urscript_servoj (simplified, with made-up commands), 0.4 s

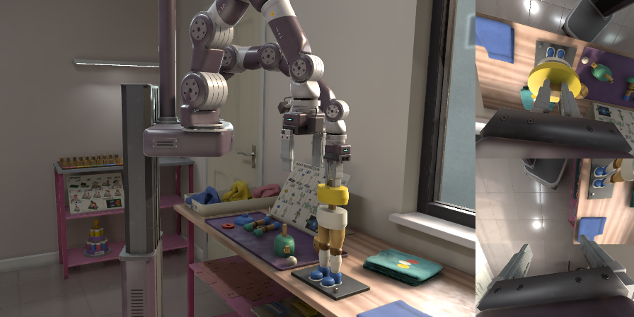R joints 40 9 26 113 0 31 14, 303 -396 440, 0 0 -100, 81 58 0, 94. L joints -35 46 31 58 0 45 63, 463 -99 333, 0 0 -100, -47 88 0, 21. Torso joints 990. Base. Camera 92 -1397 606, 5 99 -15, 100 -5 1
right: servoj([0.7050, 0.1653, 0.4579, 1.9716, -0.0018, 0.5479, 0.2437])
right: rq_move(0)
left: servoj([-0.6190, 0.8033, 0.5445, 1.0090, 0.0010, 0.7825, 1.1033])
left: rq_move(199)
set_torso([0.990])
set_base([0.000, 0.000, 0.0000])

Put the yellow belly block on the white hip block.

left: servoj([-0.6181, 0.8243, 0.5495, 1.0011, 0.0009, 0.7639, 1.1024])
left: rq_move(255)
